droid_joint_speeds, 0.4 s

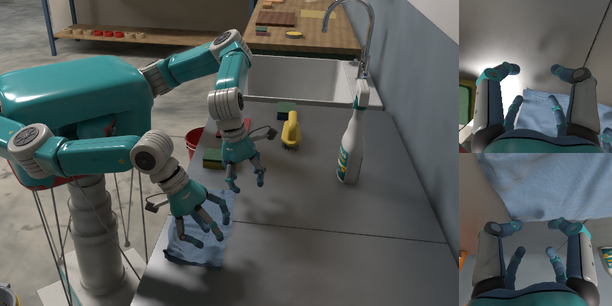R joints 101 10 -51 31 73 -69 -46, 693 39 57, 42 36 -83, -1 92 40, 56, tips 0 -35 123, 35 0 123, 0 35 123, -35 0 123. L joints 119 47 -105 76 -72 84 61, 582 224 58, 14 22 -97, 96 23 19, 67, tips 0 40 123, 40 0 123, 0 -41 123, -40 0 123. Torso joints 296. Camera 1265 -362 653, -68 53 -50, 60 80 2

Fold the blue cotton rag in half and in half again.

[-0.11, 0.24, -0.06, 0.57, 0.00, -0.07, 0.28, 0.56, 0.000, 0.000, 0.000, 0.000, 0.000, 0.000, 0.000, 0.000, 0.000, 0.000, 0.000, 0.000, 0.02, -0.01, 0.01, -0.02, 0.01, 0.03, -0.01, 0.47, 0.000, 0.000, 0.000, 0.000, 0.000, 0.000, 0.000, 0.000, 0.000, 0.000, 0.000, 0.000, 0.000]
